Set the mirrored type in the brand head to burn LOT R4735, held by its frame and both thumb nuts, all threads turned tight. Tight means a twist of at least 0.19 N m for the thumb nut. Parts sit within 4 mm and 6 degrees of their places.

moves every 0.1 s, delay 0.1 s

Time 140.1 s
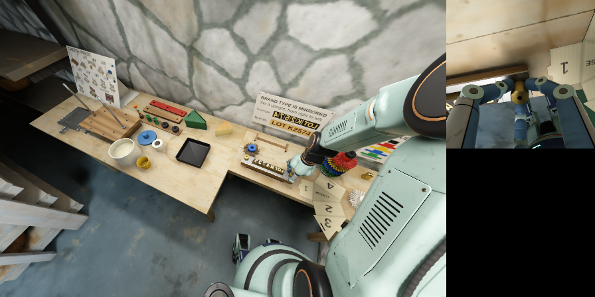C557 R584660318500600500555500417025t500478647i517507646m482511646e571520280

R500500500500441500500m500500499
R500500500500440500500i503503500m501500500
R500500500500440501500m500500501
R500500500500440501500t500499500m499501501
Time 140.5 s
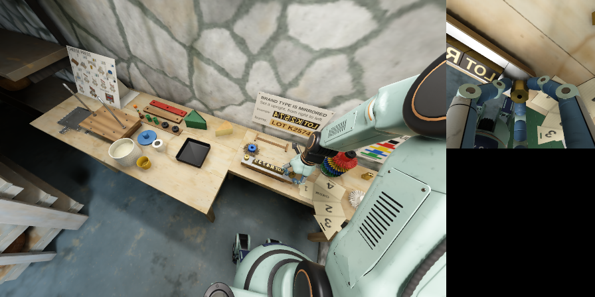C557 R584660318500600500599500490029t500477646i520510646m481511645e571520280

R500500500500440500500i501502500
R500500500500440500500m499501500
R500500500500440500500
R500500500500440500500
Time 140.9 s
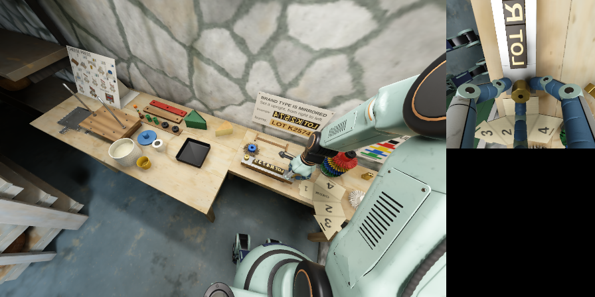C557 R584660318500600500570500572032t500476646i521512646m479512646e571520280

R500500500500440500500
R500500500500440500500
R500500500500441501500
R499500500500440500500i503500501
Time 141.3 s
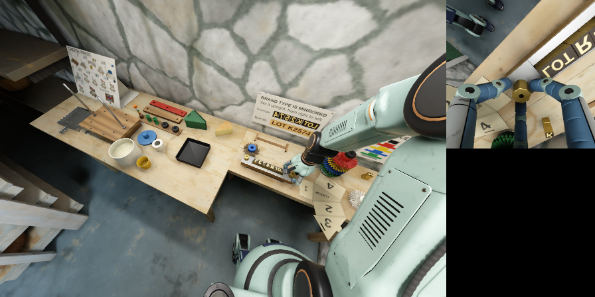C557 R584659318500600500488500599031t500476646i518512645m479512646e571519280

R500501500500440500500i504500501
R500501500500440500500i503500501
R500500500500440500500i501500500
R500500500500440500500i499500500
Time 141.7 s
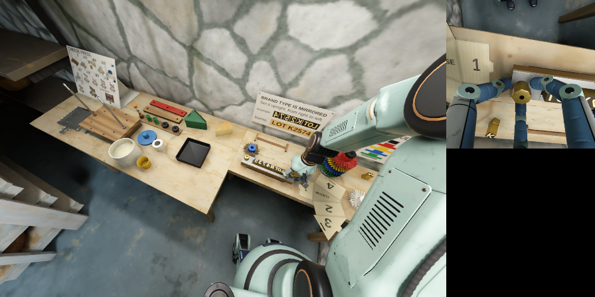C557 R584660318500600500415500553033t500476646i522512646m479512646e571520280

R500500500500440500500
R500500500500440500500
R500500500500441500500t500504500i496498500m504498500
R500500500500441500500
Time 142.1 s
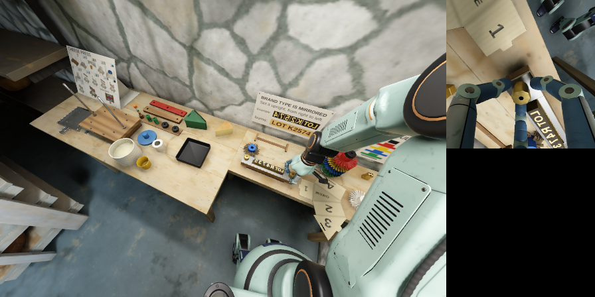C557 R584660318500600500406500467032t500476646i521512646m479510646e571520280

R500500500500443500500t500504500i496498500m503500501
R500500500500464500500t500504500i496498500m499502500
Rt500504500i496498500
Rt500502500i501500500m499502500
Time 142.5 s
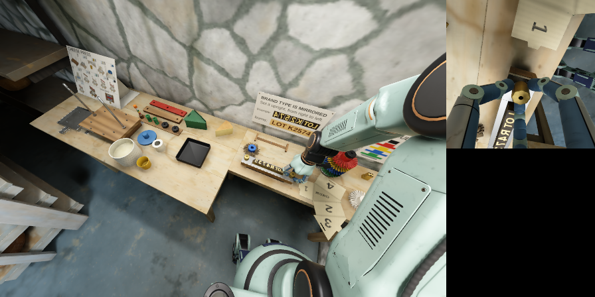C557 R584660318500600499445499416025t500481647i517510647m481510647e571520280

Rt500503498i496497497m507497498
R500500500501504500500t500505497i493495496m510495497
R500500499500524500500t500504498i494496497m507496497
R500500499500546500500t500505498i493496497m507495497
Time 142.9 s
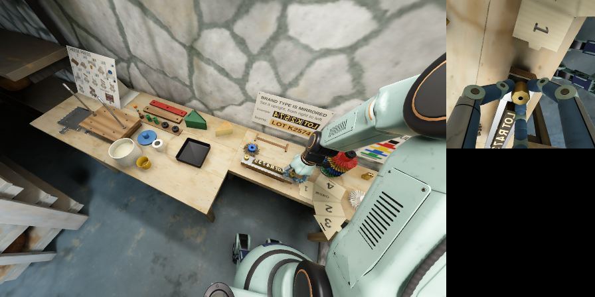C557 R584660318500600500440500420022t500482646i516509646m483511646e571520280

R500500500500556500500t500506497i492496496m508494496
R500500500500559499500t500507497i491495496
R500500500500558499500i490495495m509492495
R500500500500558500500t500508496i488494494m511491494
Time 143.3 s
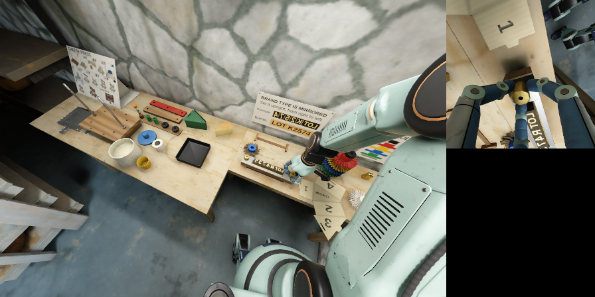C557 R584660318500600500400500490022t500482646i516509646m483511646e571519280

R501500500500559500500t500509496i487493494m512491494
R501500500500558500500
R501499500500559500500m511490494
R501499500500559500500i487492493
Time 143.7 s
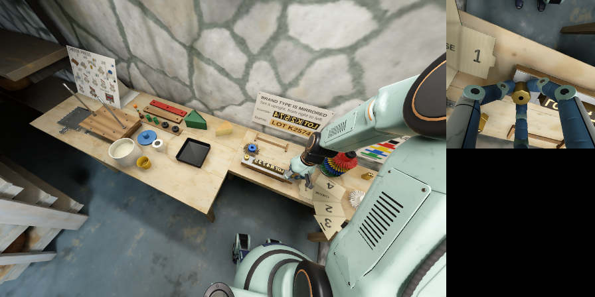C557 R584660318500600500429500570021t500483646i516509646m484511646e571519280

R501500500500558500500
R501500500500558500500
R501500500500559500500i486494493m510490494
R501500500500559500500
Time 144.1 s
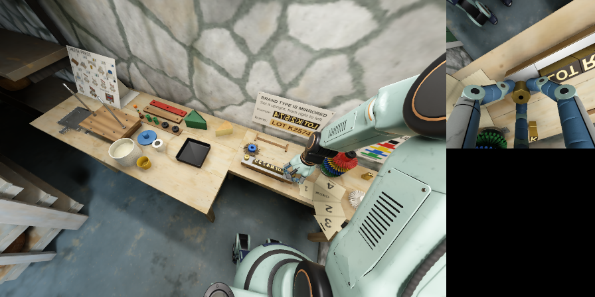C557 R584660318500600500509500600021t500482646i517508646m484511646e571520280

R501499500500558500500
R501499499500559500500
R501500499500559500500t501510495m509490494
R501500499500558500500
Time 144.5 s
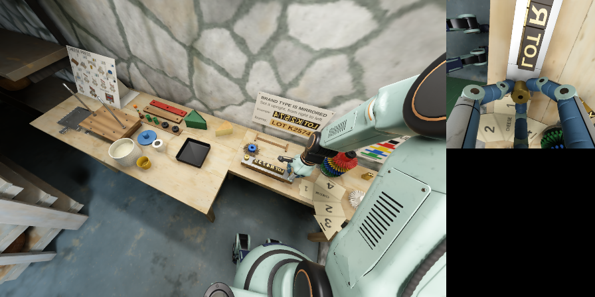C557 R584660318500600500582500557021t500482646i517508646m484510646e571520280

R501499499500559500500
R501499499500559500500
R501499499499558500500
R500499499499558500500
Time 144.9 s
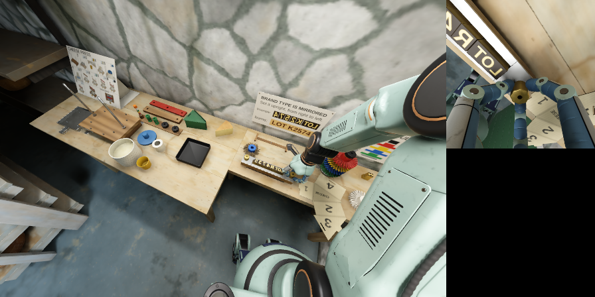C557 R584660318500600500596500473021t500481646i516508646m484509646e571520280

R500499499500559500500
R500499499500558499500t501508497i490497496m507493496
R501499500500559499500t500503499i496499499m502497499
R501499500500552500500t500499500i500501500m498500500
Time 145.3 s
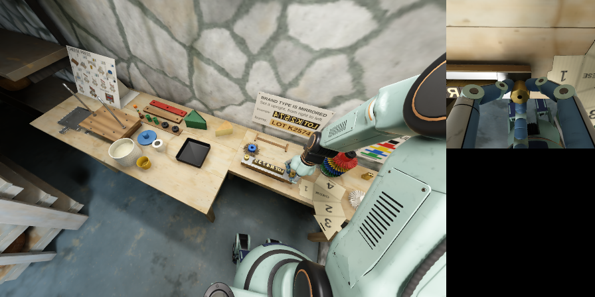C557 R584660318500600500542500409022t500481646i517507646m484509646e571520280

R501500500500509500500t500497500i502503500m497502500
R500500499500465500500t500497500i503503500m497501500
R500500500500444500500
R500500500500441500500
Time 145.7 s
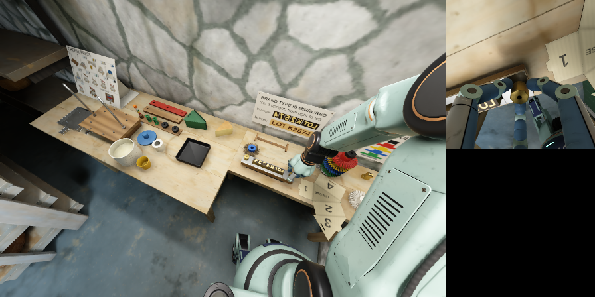C557 R584660318500600500547500412028t500477647i519509646m480511646e571519280

R500500500500440500500t500499500i502502500m499501500
R500500500500441500500
R500500500500440500500t500499500
R500500500500440500500
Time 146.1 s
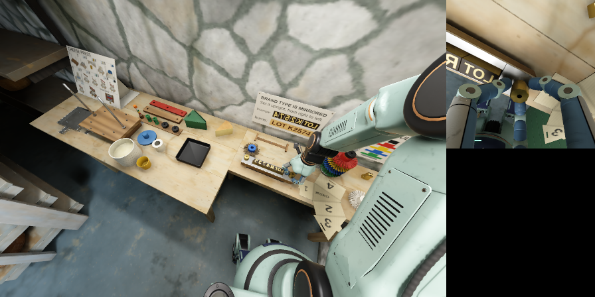C557 R584660318500600500598500481031t500476647i521511646m479511646e571519280

R500500500500440500500i500501500
R500500500500441500500t500505500i496499500m504498500
R500500500499441500500
R500500500499444500500t500505500
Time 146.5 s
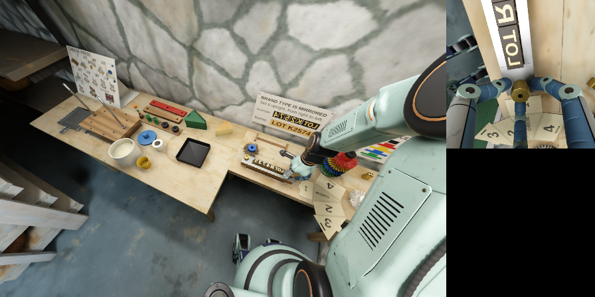C557 R584660318500600500576499565028t500478647i519511646m481511646e571519280

R500500500500466501500t500500499i501500500m504498500
R500500500500488501500
R500500500500498500500t500499500m504498500
Rt500503500i497498499m502499499
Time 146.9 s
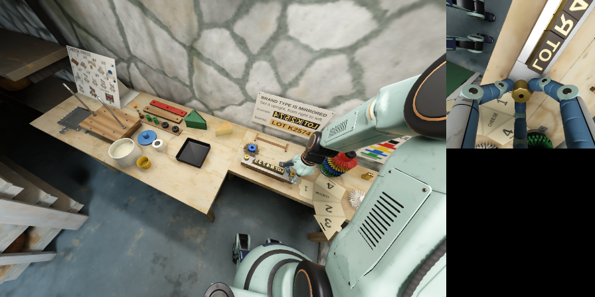C557 R584660318500600500543500590025t500479646i519511646m484509647e571520280

Rt500507498i491495497m507496496
R500500500500511500500t500516492i480489489m519490488
R500500500500526500500t500522488i474485483m527485481
R500500500500535500500i473485482m526485481
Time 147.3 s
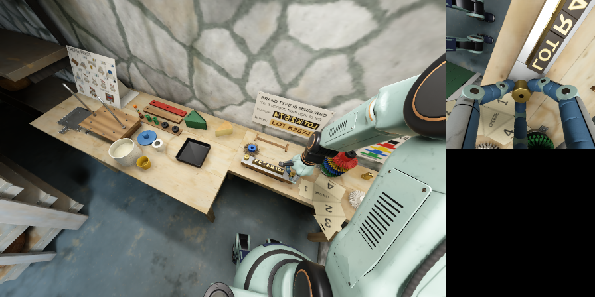C557 R584660318500600500553500585020t500482645i517509646m486509645e571520280

R500500501500538500500t500524486i468485478m527481478
R500499502500538500500t500527483i463486473m528478475
R500499501500538500500t500528482i461488472m528475473
R500499501500538499500t500527483i463493475m525473474
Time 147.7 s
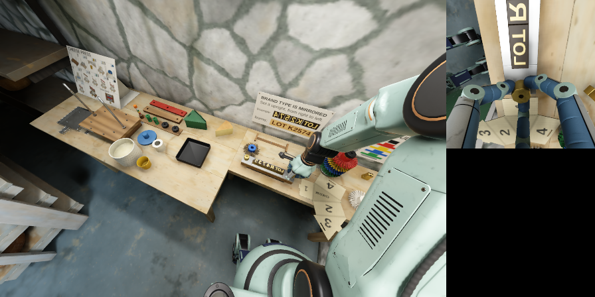C557 R584660318500600499589501545019t500483645i519501644m491513645e572520280

R501499501500537499500t500528482i460495473m525470472
R501499501501527500500i459497473m523468472
R502499501501512500500i459498473m523467471
Rt501528482i459499473m523465471
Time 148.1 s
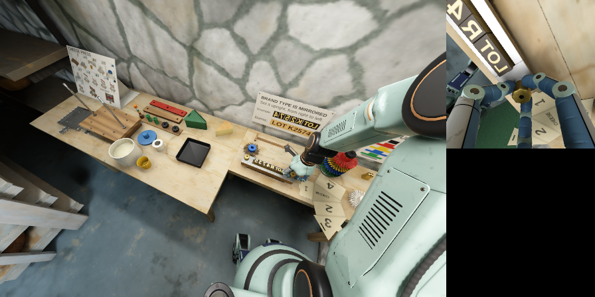C557 R584660318500600500600500503019t500483645i519499644m493515644e572520280

Rt501528482i458500473
Rt501528482i458501473m522464470
R502499501500507500500t501528482i458502473m521463471
R502499501500516500500t501528482i457503473m520463471
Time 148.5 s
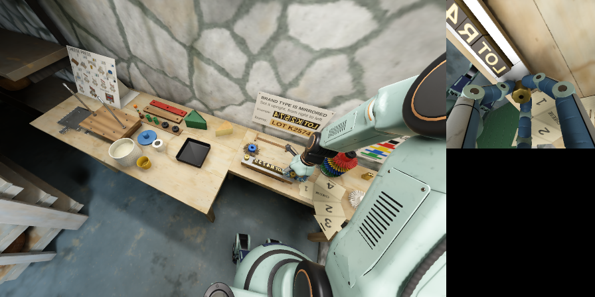C557 R584660318500600500600500501019t500483645i519500644m492514644e572520281

R502499501500522500500t501528482i457504473m520462470
R502499501500523499500t502528482i457505473m520461470
R502499501501516499500t502528482i456506473
R502499501501507500500t502528482i456507473m519460470
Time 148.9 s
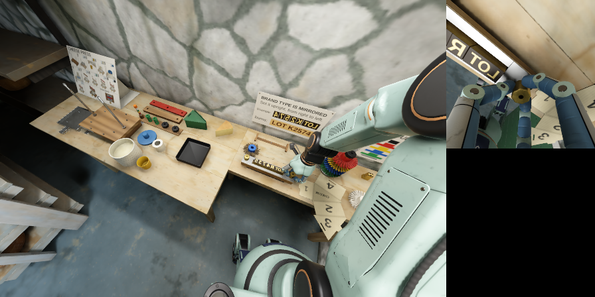C557 R584660318500600499596500472019t500483645i519500644m492514644e571520281

Rt502528482
Rt502528481m520460469
R501499499500502500500t502528482
R501499499500511500500t502528482
